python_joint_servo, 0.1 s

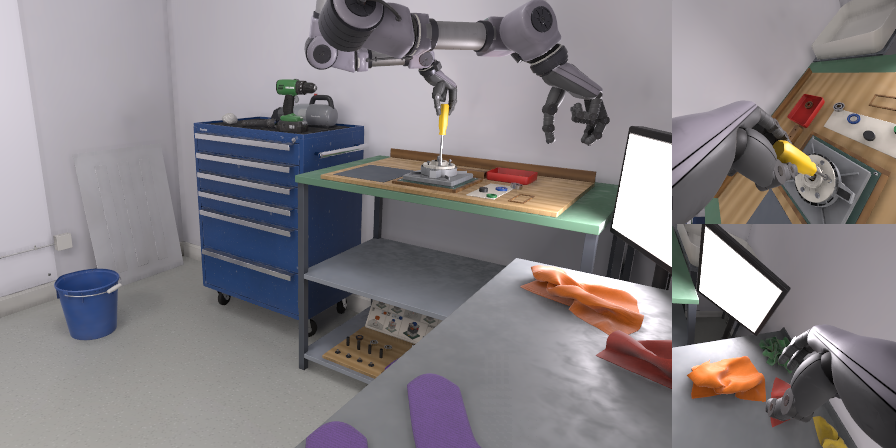R joints -21 28 114 11 -56 26, 380 -400 1120, 0 0 -100, 98 -18 0, 53, tips 15 13 124, 24 81 125, 5 81 126, -11 40 66, -27 38 59. L joints -13 13 107 -7 -60 29, 415 377 1104, 2 4 -100, -93 -36 -3, 18, tips 15 -28 124, 22 -63 126, 5 -59 125, -12 -43 56, -28 -40 51. Torso joints 795. Base. Camera -215 -1330 1243, 15 95 -29, 99 -15 1
right.servo_j([-0.374, 0.488, 1.998, 0.186, -0.984, 0.452])
right.gripper.move(0.053)
right.move_thumb(0.015, 0.013, 0.124)
right.move_index(0.024, 0.081, 0.125)
right.move_middle(0.005, 0.081, 0.126)
right.move_ring(-0.011, 0.040, 0.066)
right.move_little(-0.027, 0.038, 0.059)
left.servo_j([-0.222, 0.228, 1.867, -0.114, -1.041, 0.506])
left.gripper.move(0.018)
left.move_thumb(0.015, -0.028, 0.124)
left.move_index(0.022, -0.063, 0.126)
left.move_middle(0.005, -0.059, 0.125)
left.move_ring(-0.012, -0.043, 0.056)
left.move_little(-0.028, -0.040, 0.051)
torso.move(0.795)
base.move(0.000, 0.000, 0.000)

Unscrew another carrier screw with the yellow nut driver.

right.servo_j([-0.374, 0.491, 1.999, 0.189, -0.984, 0.453])
right.move_thumb(0.015, 0.012, 0.124)
left.servo_j([-0.116, 0.055, 1.736, -0.524, -1.245, 0.989])
left.gripper.move(0.004)
left.move_thumb(0.021, -0.065, 0.108)
left.move_index(0.020, -0.037, 0.114)
left.move_middle(0.005, -0.048, 0.120)
left.move_ring(-0.012, -0.042, 0.056)
left.move_little(-0.027, -0.040, 0.051)
